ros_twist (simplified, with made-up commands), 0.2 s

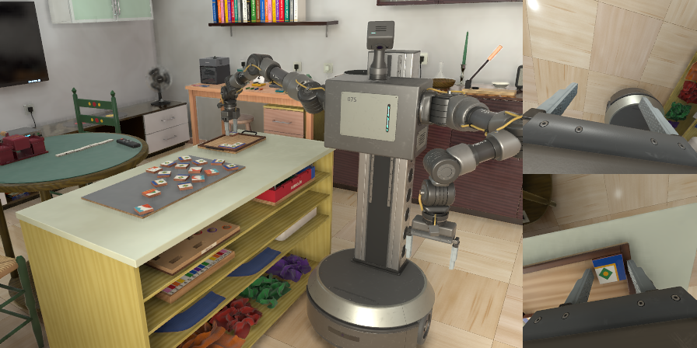R -138 -856 772, 0 0 -100, -100 -4 0, 61. L 480 344 686, 0 0 -100, 0 -100 0, 110. Base. Camera 1676 592 1375, -77 -54 -34, -56 83 -3

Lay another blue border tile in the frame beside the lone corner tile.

right_twist: {linear: {x: 0.055, y: 0.014, z: 0.053}, angular: {x: 0.00, y: 0.00, z: 0.00}}
right_gripper: {position: 0.061}
left_twist: {linear: {x: 0.000, y: 0.000, z: 0.000}, angular: {x: 0.00, y: 0.00, z: 0.00}}
left_gripper: {position: 0.110}
cmd_vel: {linear: {x: 0.000, y: 0.000}, angular: {z: 0.00}}
